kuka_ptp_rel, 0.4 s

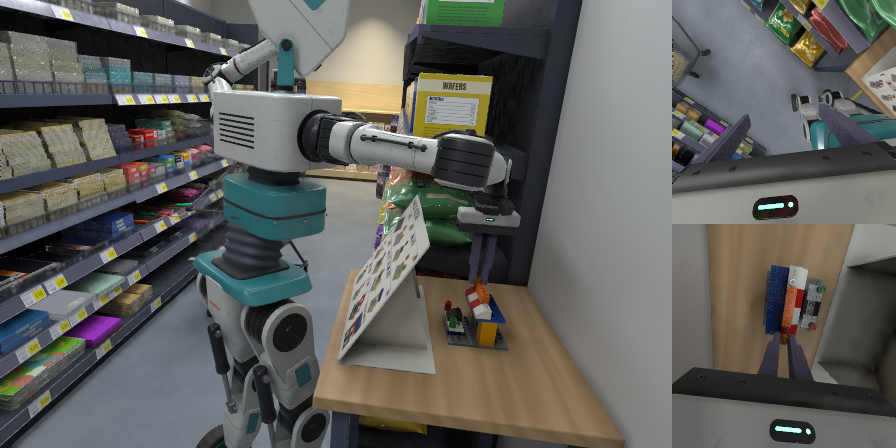R joints 81 95 -91 118 -94 81 -20, 321 -451 113, 0 0 -100, -69 73 0, 15. L joints 139 66 -91 121 133 -115 65, 270 280 409, 0 0 -100, 0 -100 0, 128. Torso joints 395. Base. Camera -581 -958 520, 63 72 -29, 76 -65 5

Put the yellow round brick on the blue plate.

R: PTP_REL {A1 0.04, A2 0.32, A3 0.31, A4 0.57, A5 0.08, A6 0.33, A7 0.23}
R: GRIP(0.3)
L: PTP_REL {A1 0.01, A2 0.14, A3 0.02, A4 0.04, A5 -0.01, A6 -0.05, A7 -0.07}
